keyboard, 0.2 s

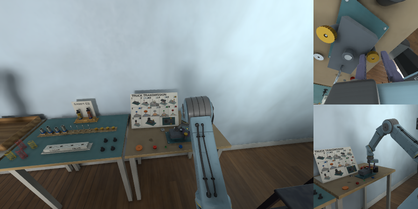R 205 611 624, 0 100 1, 78 1 -63, 33. Camera 1488, 0 51 86, 100 0 0

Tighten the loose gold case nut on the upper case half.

> a3 s6 q25
